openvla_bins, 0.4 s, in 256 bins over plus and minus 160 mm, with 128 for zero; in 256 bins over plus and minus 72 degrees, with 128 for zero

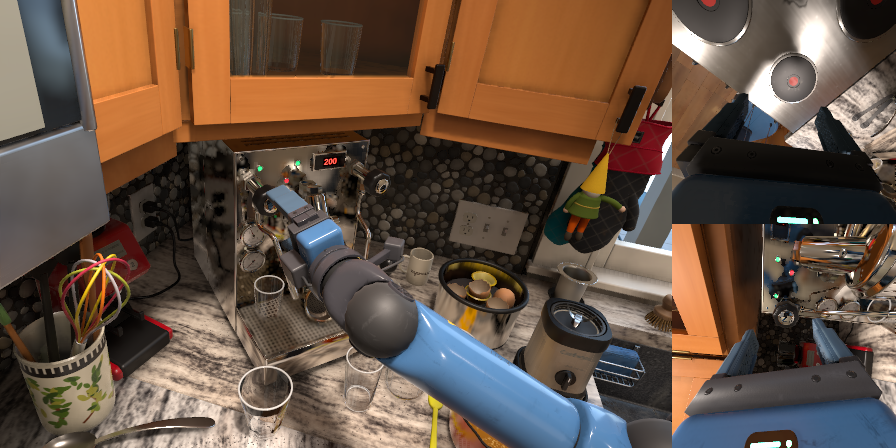R -69 -5 610, -52 -46 72, 15 78 61, 77. L -218 343 149, -16 85 50, -30 -53 79, 94. Camera 1544, 10 -87 -48

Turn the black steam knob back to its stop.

128 127 128 128 127 128 201 128 128 128 128 128 128 255
